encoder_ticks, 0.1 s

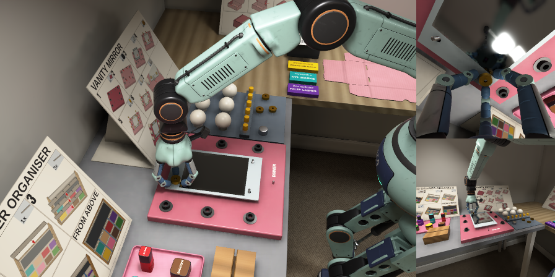R joints -14 54 66 -3 52 -88, 600 158 55, 0 0 -100, -23 97 0, 31, tips 0 -23 146, 21 12 146, -21 12 146. Torso joints 277. Base. Camera 407 822 841, 12 -72 -68, -99 -17 1
1886,2662,2801,2017,2642,1050,31,0,-23,146,21,12,146,-21,12,146,277,0,0,2048

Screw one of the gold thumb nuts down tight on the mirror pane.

1886,2661,2802,2019,2640,758,24,0,-20,146,17,10,146,-17,9,146,277,0,0,2048
